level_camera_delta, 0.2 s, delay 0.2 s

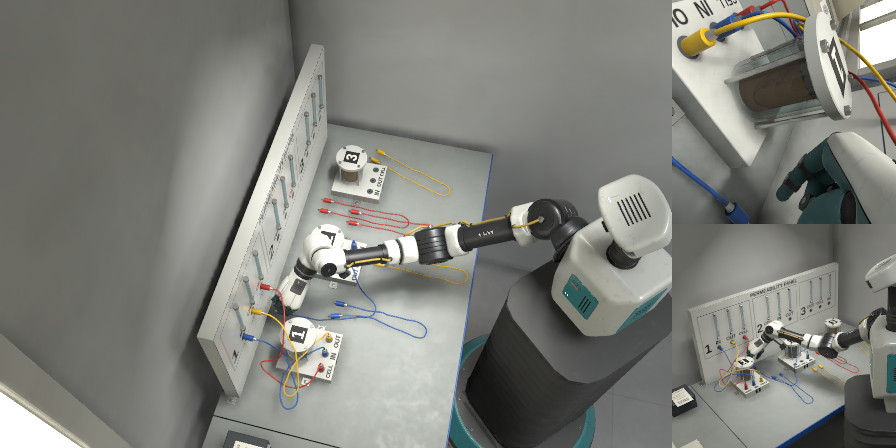R -170 1694 792, -45 88 12, -25 0 -97, 13, tips 15 27 124, 15 66 126, 7 44 74, -10 40 66, -22 39 59. Base. Camera 1762, -1 85 53, 100 1 0

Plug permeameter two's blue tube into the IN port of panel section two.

R496512501500500500499t500500500i500500500m500500500r500500500l500500500 B500500500
